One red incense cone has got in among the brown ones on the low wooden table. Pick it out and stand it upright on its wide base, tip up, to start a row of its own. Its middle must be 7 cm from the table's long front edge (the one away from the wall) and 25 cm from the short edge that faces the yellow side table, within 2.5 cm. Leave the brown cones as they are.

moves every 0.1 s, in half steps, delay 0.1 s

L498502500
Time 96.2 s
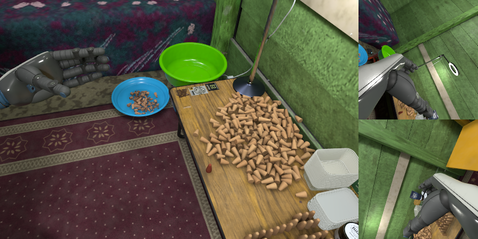C548 R560587234535488593589537471136t521485675i530648677m506649678r482650673l460647646e414585136 L452587366596484477476493403136t521515675i530352677m506351678r482350673l460353646e291564311

Li499500500m500502500
Li497500500m500527498r500515502l500503502
R498502500 L500500500i494500500m501562479r501559491l502532509
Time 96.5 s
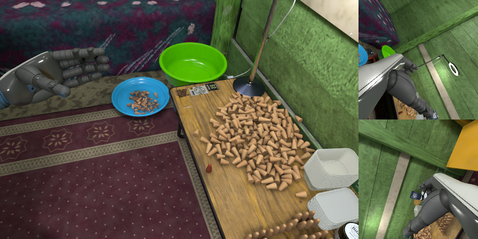C548 R560586234535488593589537471136t521485675i530648677m506649678r482650673l460647646e414585136 L451587366596484477476493403136t521515675i530352677m506351678r482350673l460353646e291563311

Li493500499m502575446r502583458l508576494
Lm503552440r503567425l510584453
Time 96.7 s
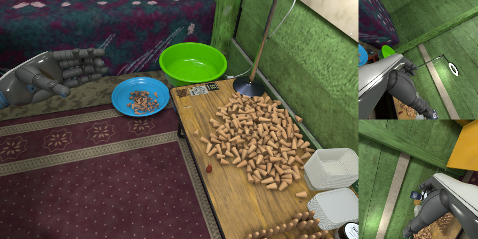C548 R560586234535488593589537471136t521485675i530648677m506649678r482650673l460647646e414585136 L451587366596484477476493403125t521516675i526351677m506387672r482377674l461364651e291563311

Lm502520460r502528437l507550436
Lm501504486l501512453
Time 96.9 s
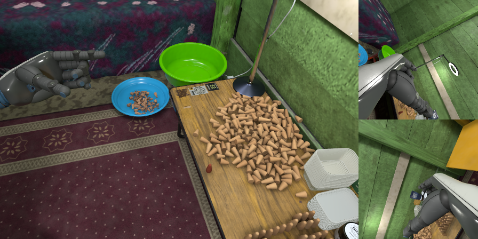C548 R560587234535488593589537471136t521485675i530648677m506649678r482650673l460647646e414586136 L452587366596484477476493403099t521516675i522356678m508434626r484439626l468434635e291563311

Lm500501492r501500493l500499483
Li500499500m500500494r500500497l500498493
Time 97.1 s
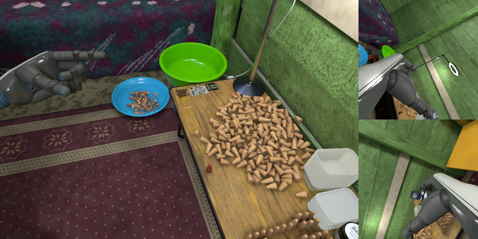C548 R560587234535488593588537471136t521485675i530648677m506649678r482650673l460647646e414586136 L451587366596484477476493403097t521516675i522357678m509438612r485443596l470447592e291563311

L505506497t500497501i500502500m500500495
L515512494502500502500t500493501i500506500l501499497
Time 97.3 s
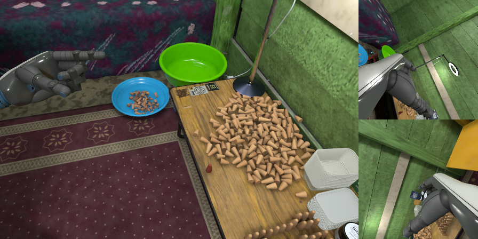C548 R560587234535488593588537471136t521485675i530648677m506649678r482650673l460647646e414586136 L452587366596484477476493403097t521516675i522357678m509438607r486443595l469446588e291564311

L526520492503500507500t500490501i500508500
L534528492503500509500t500490501i500509500
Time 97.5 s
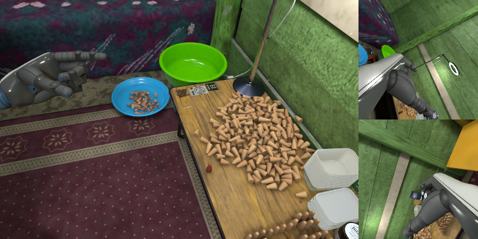C548 R560587234535488593588537471136t521485675i530648677m506649678r482650673l460647646e414586136 L453588366596484477476493403092t522512676i522360678m509438606r486443593l469445585e293565311

L544536489504500513500t500490500i500509500
L553542487505500517500t500490500i500510500
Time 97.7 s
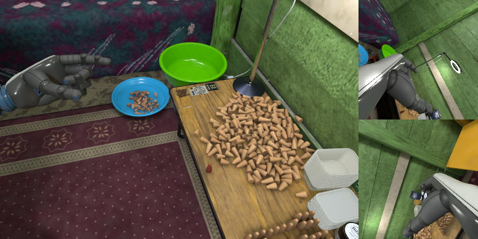C548 R560587234535488593588537471136t521485675i530648677m506649678r482650673l460647646e414586136 L456591365596487477476494403081t522505677i522366678m509438605r486443593l470445585e295567310

L559548486506500521500t500490500i500510500
L564556484507500528500t499490500i499510500
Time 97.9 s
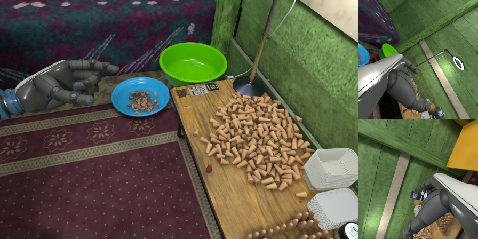C548 R560587234535488593588537471136t521485675i530648677m506649678r482650673l460647646e414586136 L462595364597493476476494403071t522498677i522373678m509438605r486443593l470445585e300570308

L565558485509500530500t500489500i500510500
L564556484509500532500t500490500i500511500
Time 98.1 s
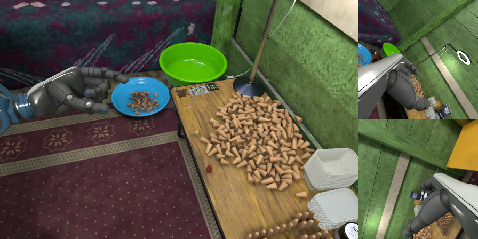C548 R560587234535488593588537471136t521485675i530648677m506649678r482650673l460647646e414586136 L469601362597502476476495403062t521492677i522380678m509438605r486443593l470445585e305575305

L559556486509500532500t500490500i500511500
L559556486511500532500t500490500i500511500
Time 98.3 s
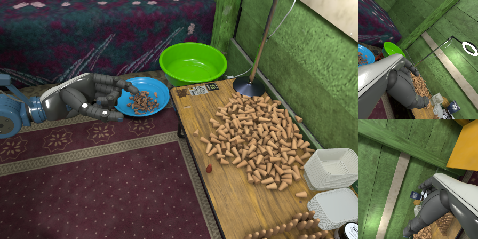C548 R560587234535488593588537471136t521485675i530648677m506649678r482650673l460647646e414586136 L476608361596512476477495403051t521485677i522387678m509438605r486443593l470445585e312579301

L559556486510500534500t500490500i500505500
L560554484510500534500t500490500i500505500
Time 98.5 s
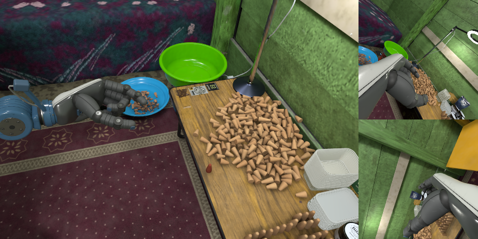C548 R560587234535488593588537471136t521485675i530648677m506649678r482650673l460647646e414586136 L480613360595521476477496403044t521480677i521392678m509438605r486443593l470445585e320582297

L560556484509500532500t500498499i500506499
L560558484509500532500t501486497i502520496m500500497r500499497l500499497e588524460
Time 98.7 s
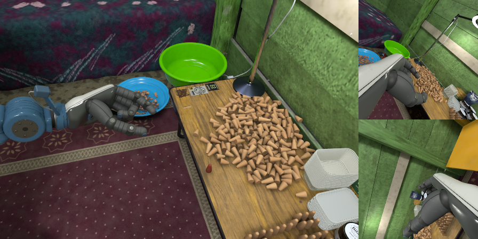C548 R560587234535488593588537471136t521485675i530648677m506649678r482650673l460647646e414586136 L488621358591535477477497403034t521472677i522396678m509438605r486443593l470445585e328586291

L564560484509500532500t500499500i500501500m500500501r500500501l501500500e582520482
L564560482511500532500t500496500i500501500m500500501r500500501e577516501
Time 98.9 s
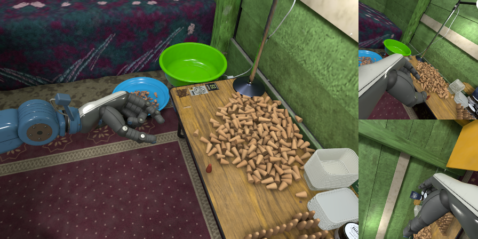C548 R560587234535488593588537471136t521485675i530648677m506649678r482650673l460647646e414586136 L494627356586545478477497403026t522468676i522405677m509438604r486443592l470444584e337588288

L564560484509500530500t499504501i498491502r500500502l500500501e572514516
L562558484510500526500e567510524
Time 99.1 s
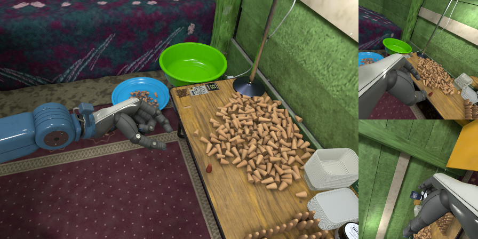C548 R560587234535488593588537471136t521485675i530648677m506649678r482650673l460647646e414586136 L500634355581555480477498403024t522466676i522404677m509438605r486443593l470445585e345590288

L557554485508500524500e562508531
L553548487507500519500e556506538
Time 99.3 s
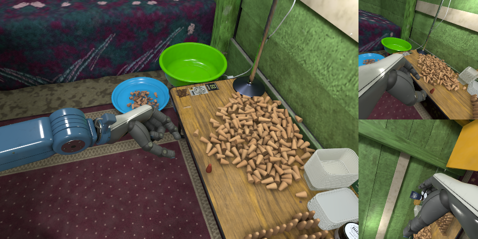C548 R560587234535488593588537471136t521485675i530648677m506649678r482650673l460647646e414586136 L506641353575563482477499403027t521468676i522401678m509438605r486443594l469444584e352591290

L549544488504500515500e550504541
L544540489504500513500e544502538
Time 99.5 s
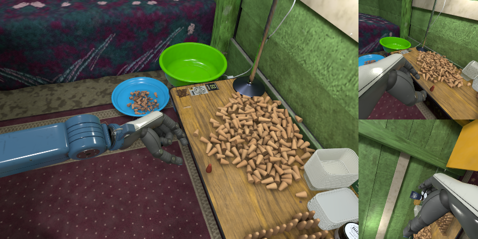C548 R560587234535488593588537471136t521485675i530648677m506649678r482650673l460647646e414586136 L512646352571569483477500403028t521468676i521400678m509438605r486443594l469444584e357592294

L538534490503500509500e538500537
L532530491e530498536
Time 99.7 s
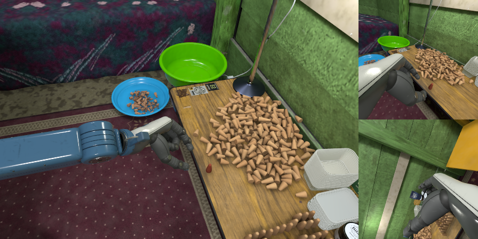C548 R560587234535488593588537471136t521485675i530648677m506649678r482650673l460647646e414586136 L516650351568572484477500403028t521468676i521400678m509438605r486443594l469444584e362592298

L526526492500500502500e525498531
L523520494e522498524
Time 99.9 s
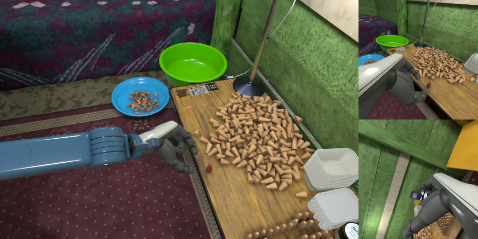C548 R560587234535488593588537471136t521485675i530648677m506649678r482650673l460647646e414586136 L520654350566573485477500403028t521468676i521400678m509438605r486443594l469444584e366592301

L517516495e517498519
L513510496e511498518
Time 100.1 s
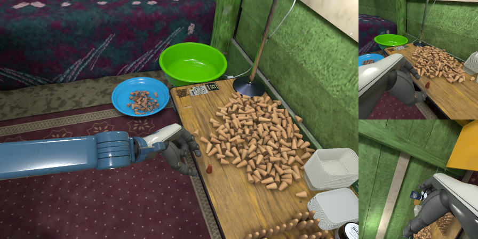C548 R560587234535488593588537471136t521485675i530648677m506649678r482650673l460647646e414586136 L522656350566573485477500403028t521468676i521400678m509438605r486443594l469444584e368592304

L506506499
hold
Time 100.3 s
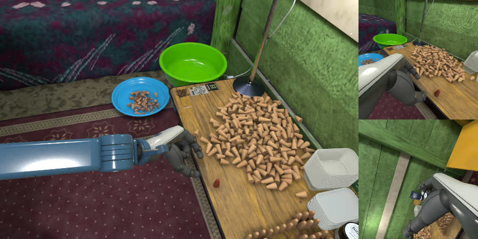C548 R560587234535488593588537471136t521485675i530648677m506649678r482650673l460647646e414585136 L524657349566573485477500403028t521468676i521400678m509438605r486443594l469444584e369591305

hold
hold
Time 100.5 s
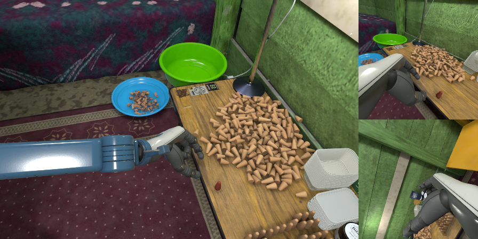C548 R560587234535488593588537471136t521485675i530648677m506649678r482650673l460647646e414586136 L524657349566573485477500403028t521468676i521400678m509438605r486443594l469444584e370592306

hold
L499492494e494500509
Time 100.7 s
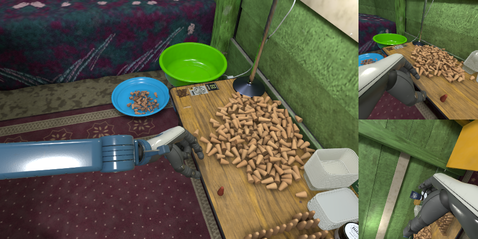C548 R560587234535488593588537471136t521485675i530648677m506649678r482650673l460647646e414586136 L524657349566573485477500403028t521468676i521400678m509438605r486443594l469444584e370592306

L498484486e491498517
L503484472e495498517
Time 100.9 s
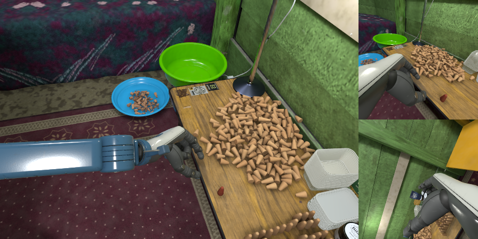C548 R560587234535488593588537471136t521485675i530648677m506649678r482650673l460647646e414586136 L524657349566573485477500403028t521468676i521400678m509438605r486443594l469444584e369592306

L511494459500502502500e503498517
L518502456e511498518
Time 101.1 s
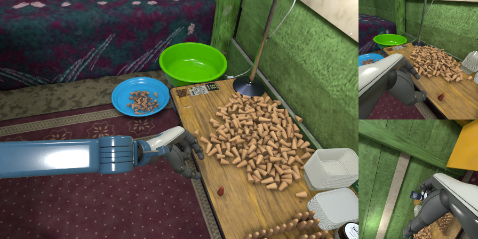C548 R560587234535488593589537471136t521485675i530648677m506649678r482650673l460647646e414585136 L524655346566573485477500403028t521468676i521400678m509438605r486443594l469444584e368591308

L519508463e515496521
R498500500 L517514472e517496519
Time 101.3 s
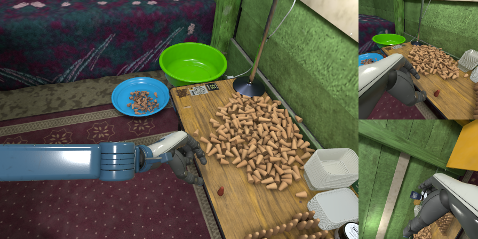C548 R560587234535488593588537471136t521485675i530648677m506649678r482650673l460647646e414586136 L526655342566574485477500403028t521468676i521400678m509438605r486443594l469444584e369591309

L516514480e517498517
L512514488e515498517
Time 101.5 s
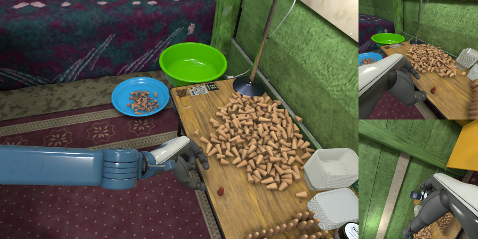C548 R560587234535488593589537471136t521485675i530648677m506649678r482650673l460647646e414585136 L528656339566574485477500403028t521468676i521400678m509438605r486443594l469444584e371591311

L507512493e511496518
hold
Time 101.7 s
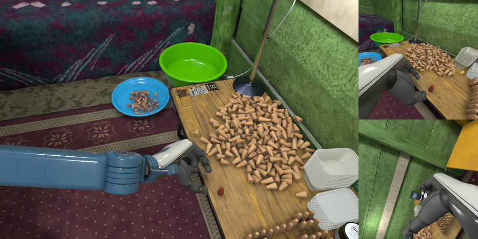C548 R560587234535488593588537471136t521485675i530648677m506649678r482650673l460647646e414586136 L529658337566574485477500403028t521468676i521400678m509438605r486443594l469444584e373591312

hold
hold
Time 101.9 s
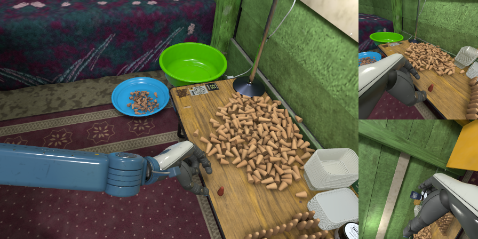C548 R560587234535488593588537471136t521485675i530648677m506649678r482650673l460647646e414585136 L530658337566574485477500403028t521468676i521400678m509438605r486443594l469444584e373590314

hold
L507504495t500496500i500504500e509498508
L514506490t500495500i500506500e518496513
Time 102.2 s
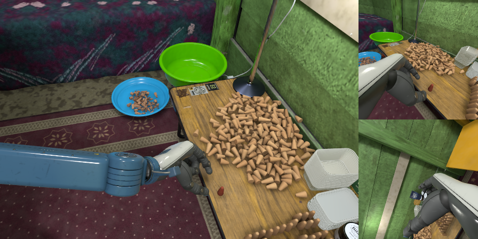C548 R560587234535488593588537471136t521485675i530648677m506649678r482650673l460647646e414585136 L530658337566574484477500403028t521468676i521400678m509438605r486443594l469444584e373590314

L520508487t500495500i500506499e527494521
L525512486t500496500i500506499e532492526
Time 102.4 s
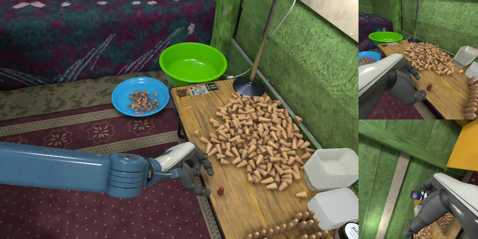C548 R560587234535488593588537471136t521485675i530648677m506649678r482650673l460647646e414585136 L531659336566574484477500403023t521465676i522403678m509438605r486443594l469444584e375590315

L529510487t500497500i500505500e535490530
L525512486t500497500e535490530
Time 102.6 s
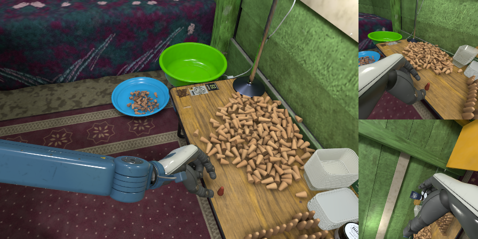C548 R560587234535488593588537471136t521485675i530648677m506649678r482650673l460647646e414585136 L534660334566574485477500403019t521462676i522406678m509438605r486443594l469444584e378589317

L522508490t500497500i500504500e530490525
L517508493t500496500i500505500e528492517
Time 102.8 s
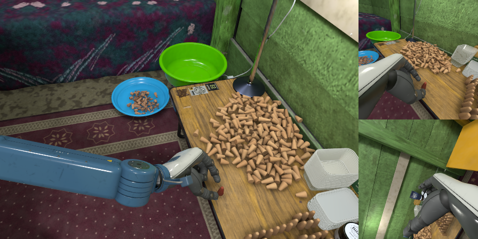C548 R560587234535488593588537471136t521485675i530648677m506649678r482650673l460647646e414586136 L537661333566574485477501403016t521461676i522409678m509438605r486443594l469444584e382588320

L513506494t500496500i500505500
L509504495t500496500i500505500
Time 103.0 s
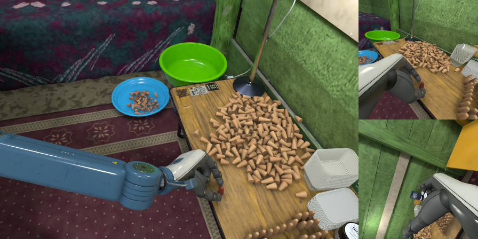C548 R560587234535488593588537471136t521485675i530648677m506649678r482650673l460647646e414586136 L539662332566574485477501403013t521459676i522411678m509438605r486443594l469444584e385587322

L507502497t500496500i501505500
Lt500496500i501505500
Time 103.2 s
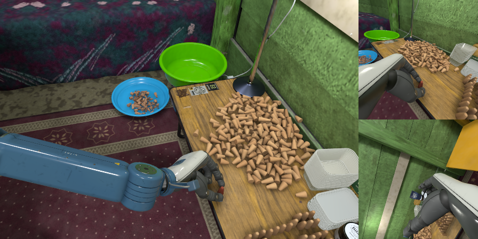C548 R560587234535488593588537471136t521485675i530648677m506649678r482650673l460647646e414586136 L540662332566574485477500403008t522456676i522414678m509438605r486443594l469444584e386587322

Lt500496500i501505500
Lt500496500i500505500
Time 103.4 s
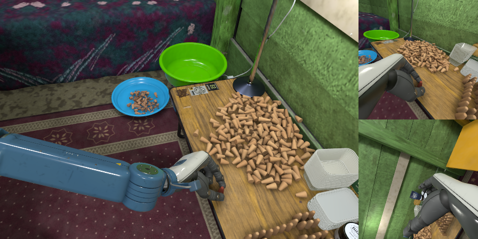C548 R560587234535488593588537471136t521485675i530648677m506649678r482650673l460647646e414585136 L540662332566574484477500403004t522453676i523418678m509438605r486443594l469444584e386587321

Lt499500500i500501500
Lt500497499i500504498m500500499r500500499l501500499
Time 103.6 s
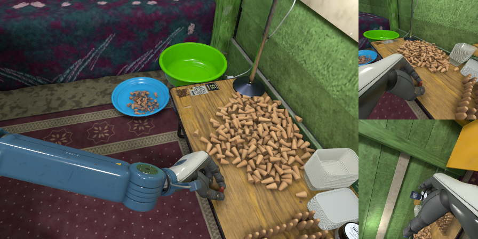C548 R560587234535488593588537471136t521485675i530648677m506649678r482650673l460647646e414585136 L540662332566574484477500403002t522452677i523419679m509438605r486443594l469444584e386587322

Lt501494498i501506497m500501495r500500496l501499496
hold
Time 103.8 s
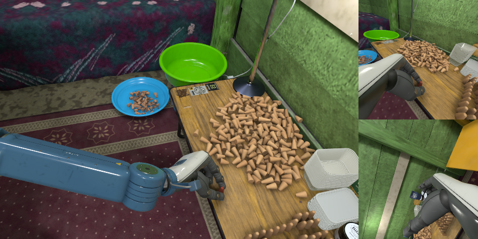C548 R560587234535488593588537471136t521485675i530648677m506649678r482650673l460647646e414585136 L540662332566574484477500403002t521453677i523420678m509438605r486443593l469444584e386587322

Lt501493499i501506499m500500495r500500496l501499496
L498498500m500500495r500500496l501499497
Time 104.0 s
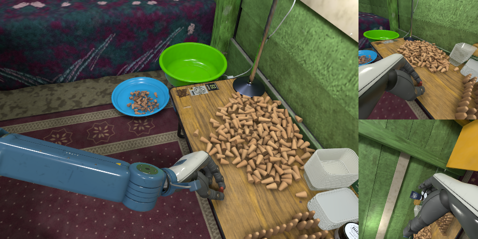C548 R560587234535488593588537471136t521485675i530648677m506649678r482650673l460647646e414585136 L540662332566574484477500403001t522452676i523421678m509439601r486443590l470443581e386587322

L498492500r500499496l500499497
L500482500t500494498m500500496r500499496l500499497
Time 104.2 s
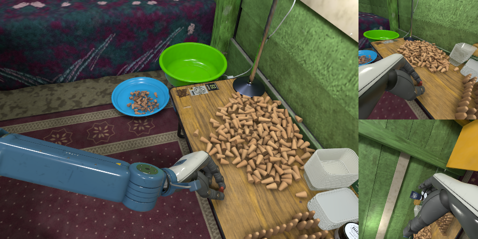C548 R560587234535488593588537471136t521485675i530648677m506649678r482650673l460647646e414585136 L540662332566574484477500403001t522451677i523420679m509439598r486443588l470443579e386587322

L502468500m500500496r500499496l500499497
L502458498
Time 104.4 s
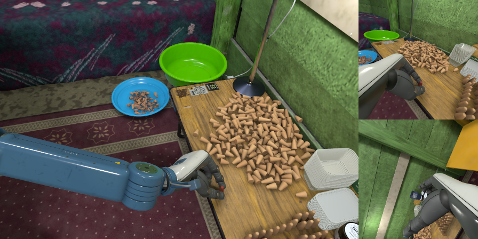C548 R560587234535488593588537471136t521485675i530648677m506649678r482650673l460647646e414585136 L540661332566574484477500403001t522452677i523420679m509439596r486442585l469442577e386587322

L505460495i501506498m500499497r500498498l500500498
L505468493e502496513
